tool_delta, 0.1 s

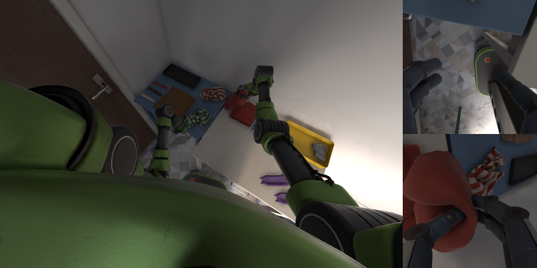R 253 726 603, -49 79 37, -67 -61 42, 2, tips 0 -10 143, 12 8 147, -12 9 147. L -127 810 338, -2 100 1, 88 2 -48, 75, tips 0 47 146, 12 -45 146, -12 -45 147. Base. Camera 1670, 0 92 39, 100 0 0

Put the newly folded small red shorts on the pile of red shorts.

R500486513493501500498t500525486i500476486m500474486 L500500500500500500501t500500500i500500500m500500500
